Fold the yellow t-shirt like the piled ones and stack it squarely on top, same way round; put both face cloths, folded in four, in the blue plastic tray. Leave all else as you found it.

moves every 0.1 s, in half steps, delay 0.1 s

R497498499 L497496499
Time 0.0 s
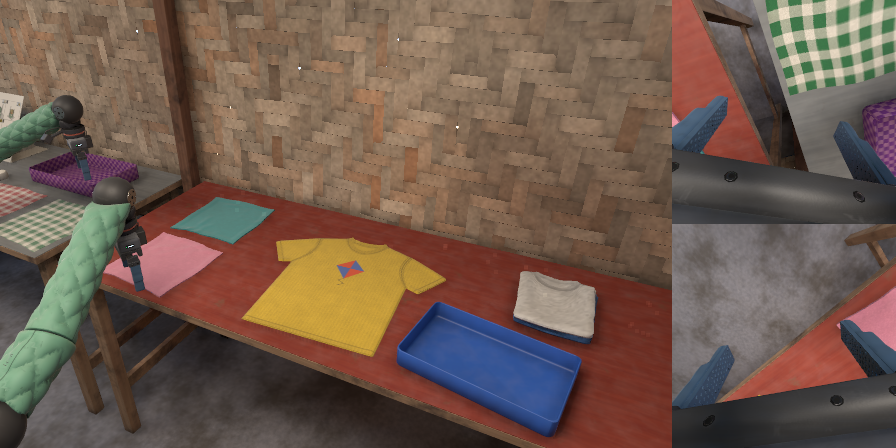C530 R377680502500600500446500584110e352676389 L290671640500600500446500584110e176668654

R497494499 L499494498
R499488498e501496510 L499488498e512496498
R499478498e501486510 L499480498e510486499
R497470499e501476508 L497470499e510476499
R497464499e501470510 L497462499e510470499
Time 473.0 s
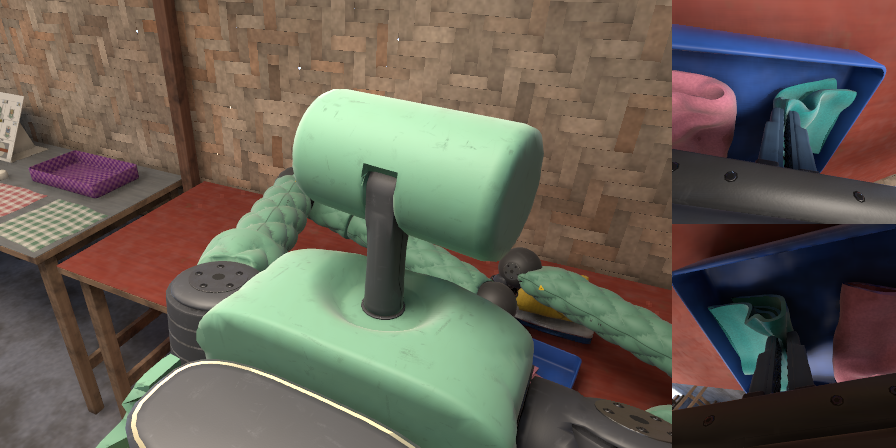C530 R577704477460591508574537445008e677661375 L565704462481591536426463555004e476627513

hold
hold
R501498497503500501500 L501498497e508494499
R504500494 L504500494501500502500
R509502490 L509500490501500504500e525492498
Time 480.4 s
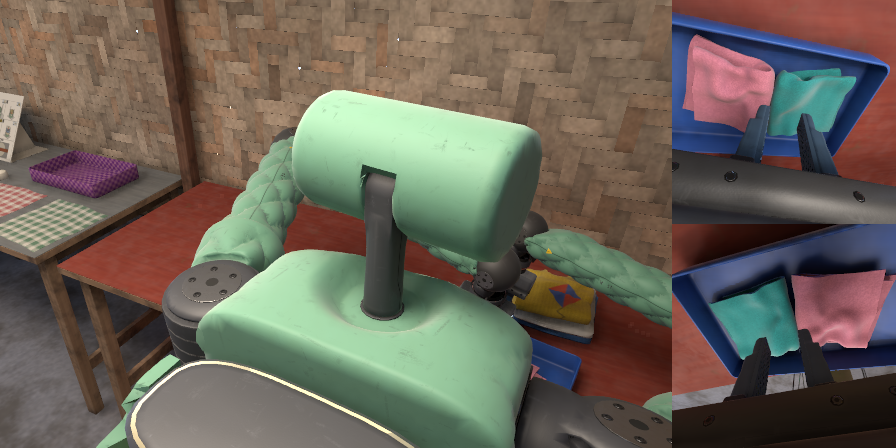C530 R587686472479598494579514440030e680645380 L573686453500597522421486559030e476604514

R537466479499498496500 L486468507501500496500
R553456471497496492500 L480458509502500495500
R565448467499496490500 L479452512502500493500
R565452463497498492500 L477452514502498493500
R563456463497498492540 L477456514504500492540
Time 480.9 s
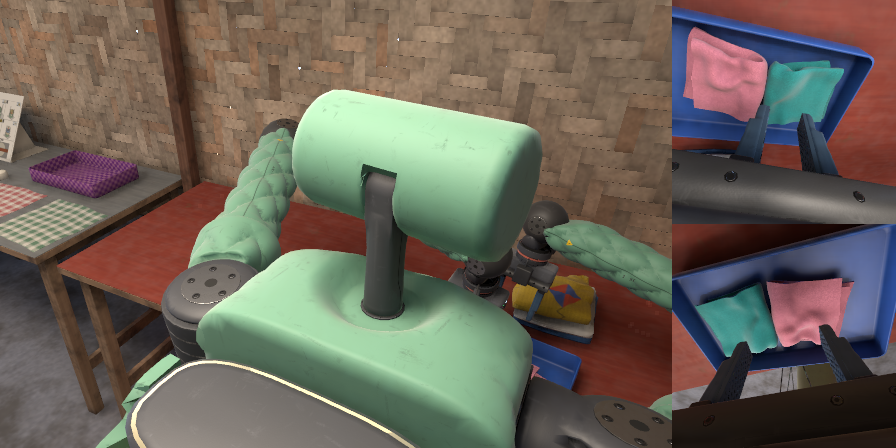C530 R599678466484598493581509442070e685638373 L569678455503597523420489559040e468599514

R567460462499496492500 L477458514504502494540
R567462460502496493500 L478462516506502494530e463480496
R568462459504496494500e523474439 L479462518506504494500
R565464461504496494500e521472440 L479464518507504495500
R566466458504496494500e517480439 L480462522507504495500
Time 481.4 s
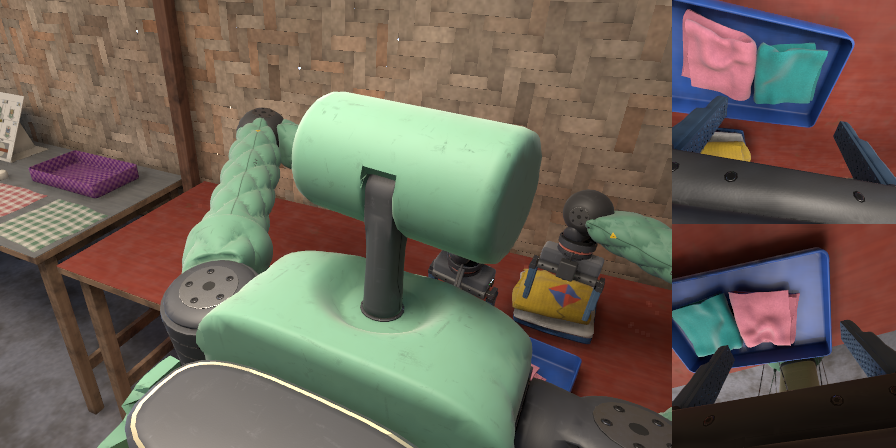C530 R617668456490599494583505444110e692631357 L564668460509596527421491560110e457593514

R565468456502496495500e516484437 L480466522506504494500
R567468456502496493500 L481466526508504493500
R567470456504496492500 L481468526508504493500
R567474454504496494500 L484470527507504495500
R570474450504496494500 L482470527507504495500
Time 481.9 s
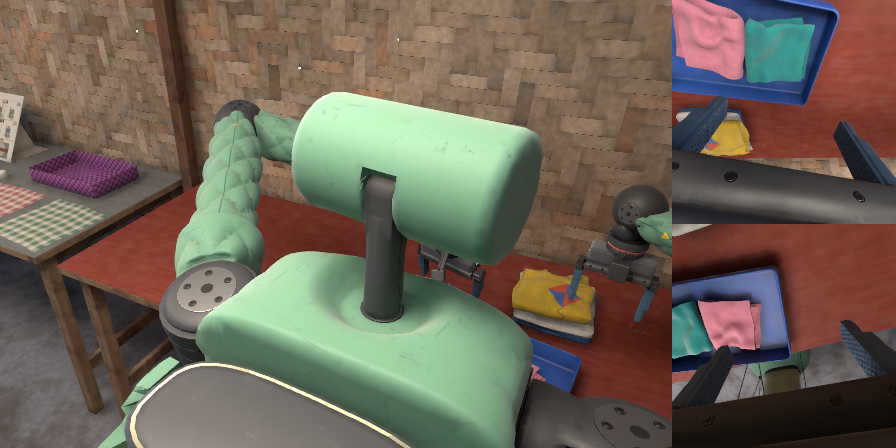C530 R635660445495600497585502448110e697625337 L560659466516593533422491563110e445588513

R570476450502498495500 L484472527508504493500
R563482455502498495500 L483476525506504494500
R545486465502498495500 L488484519505502496500
R527490480 L492490513
hold
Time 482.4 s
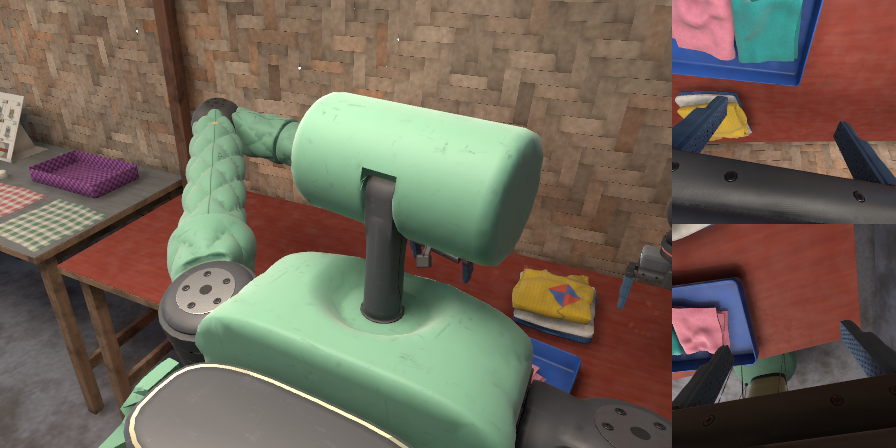C530 R652655433499600500587500450110e699621318 L556653473521590537424491565110e435587511

R499498498
hold
hold
hold
R497496499
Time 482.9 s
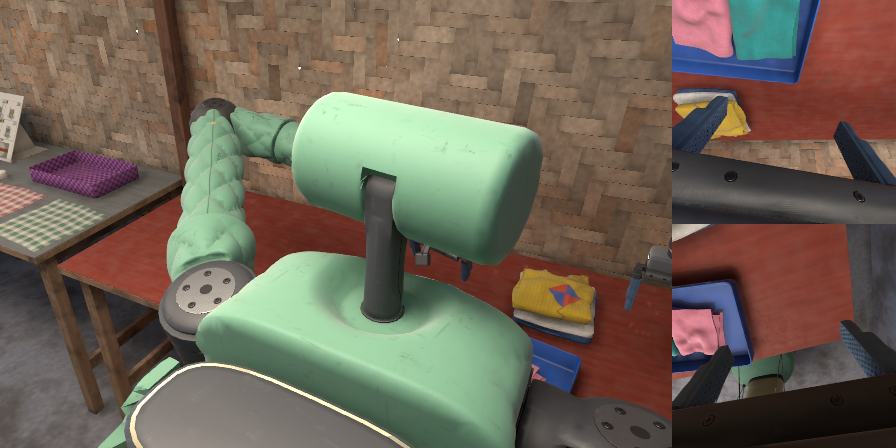C530 R653655432500600500587500450110e699621316 L556653474521590538424491564110e434587511

R497496499
hold
hold
L497498497
hold
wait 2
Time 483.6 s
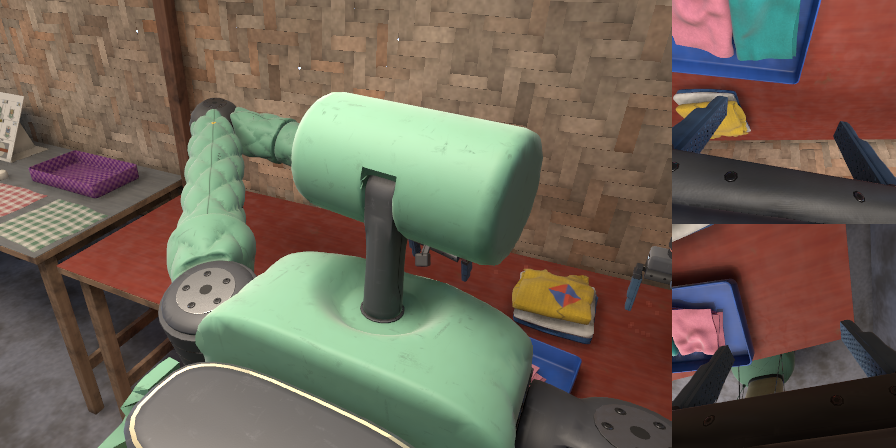C530 R653655432500600500587500450110e699621316 L556653473521590538424491564110e434587511

hold
hold
hold
hold
hold
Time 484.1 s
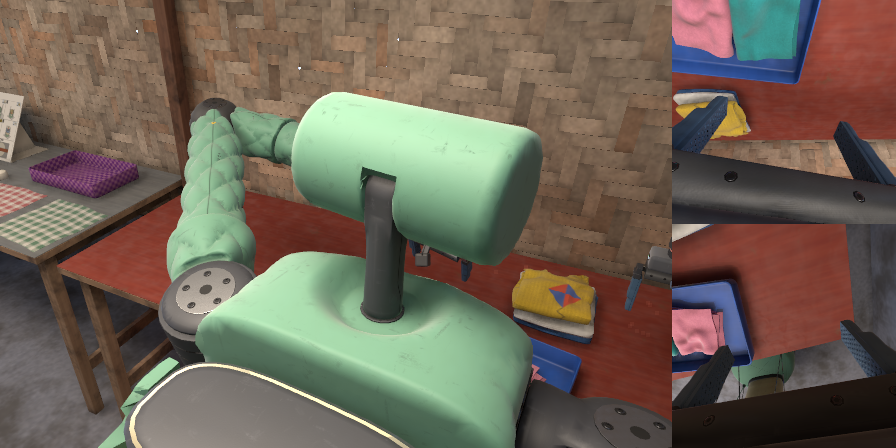C530 R653655432500600500587500450110e699621316 L556653473521590538424491564110e434587511

hold
hold
hold
hold
hold
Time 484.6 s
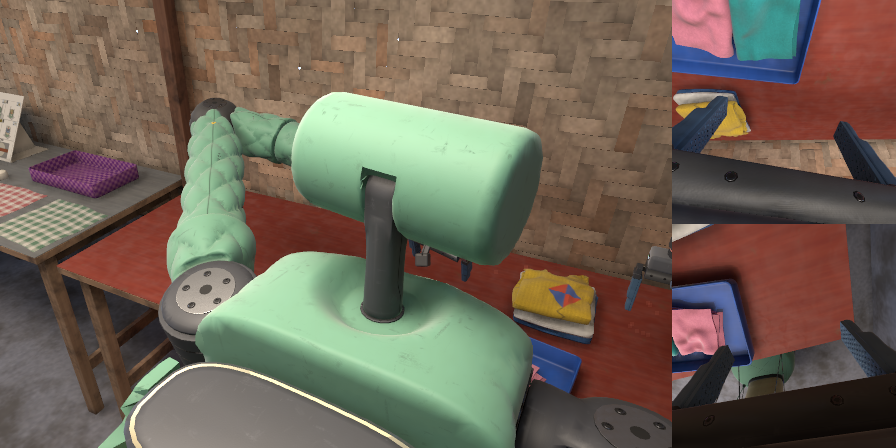C530 R653655432500600500587500450110e699621316 L556653473521590538424491564110e434587511

done
